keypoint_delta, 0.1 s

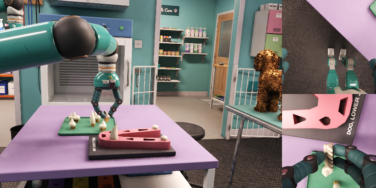R -113 231 846, 1 100 0, -92 1 -40, 11, tips 0 -14 145, 12 14 146, -12 13 146. L -536 65 1074, 0 100 0, 78 0 -62, 126, tips 0 75 145, 12 -74 147, -12 -74 147. Camera 332, 1 18 98, 100 -4 0

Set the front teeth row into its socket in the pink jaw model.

R503503448491501492509500507t500511496i500492497m500491496 L500500500
